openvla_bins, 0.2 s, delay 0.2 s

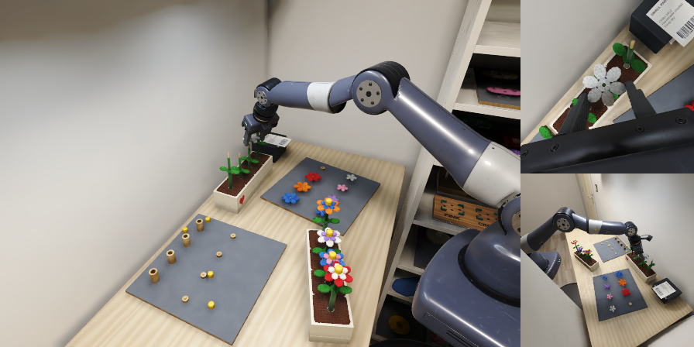R -21 -118 1117, -23 52 82, 84 -32 44, 54. Base. Camera 733, -1 -82 -57

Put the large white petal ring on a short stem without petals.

124 130 126 128 128 128 103 128 128 128
